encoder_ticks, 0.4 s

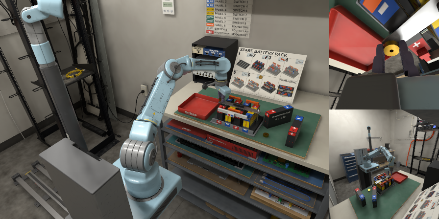R joints -18 60 -48 63 17 86 -15, 716 -27 133, 1 0 -100, -58 -81 0, 25. Torso joints 581. Base. Camera -374 -525 836, 64 54 -54, 60 -80 -9
1840,2732,1502,2764,2245,3027,1877,25,581,0,0,2048

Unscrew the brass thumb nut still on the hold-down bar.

1887,2667,1661,2812,2131,2943,1347,0,581,0,0,2048
